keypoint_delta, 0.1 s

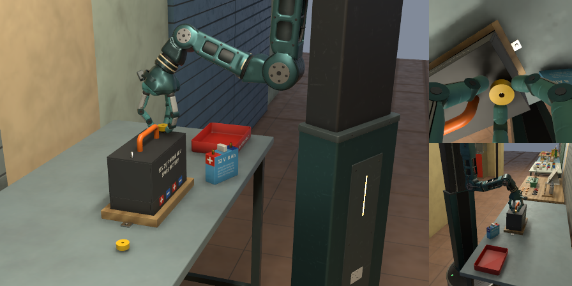R -139 489 1458, 0 100 0, 98 0 20, 33, tips 0 -25 152, 21 12 153, -22 13 152. Base. Camera 1450, 0 35 94, 100 0 0

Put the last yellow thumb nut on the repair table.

R500500500508500502493500499t500504499i494496498m506497498 B500500500
